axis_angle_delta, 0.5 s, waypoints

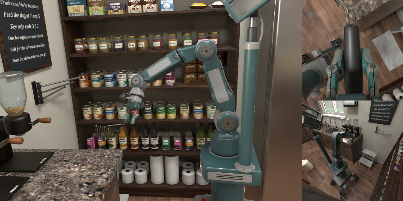R 484 132 123, 17 45 -88, 93 -37 -1, 24. Base. Camera 99 1253 565, 23 -93 -28, -97 -22 -5

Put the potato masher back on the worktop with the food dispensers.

position: 3.7 12.3 -1.5; rotation: 0.01 0.00 1.00 25.8; gripper: 0.0
base: 0.0 0.0 0.0
